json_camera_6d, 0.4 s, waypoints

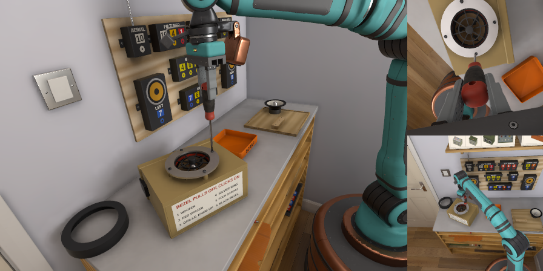R 11 -109 555, 9 89 45, -48 -35 80, 30. Camera 1301, -10 -88 -46
{"arm": {"position": [0.011, -0.109, 0.555], "rotation": [-0.873, 0.288, -0.393, -0.479, -0.354, 0.804], "gripper": 0.030}}

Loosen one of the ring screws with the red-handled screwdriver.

{"arm": {"position": [0.010, -0.113, 0.554], "rotation": [-0.872, 0.301, -0.386, -0.479, -0.364, 0.799], "gripper": 0.021}}
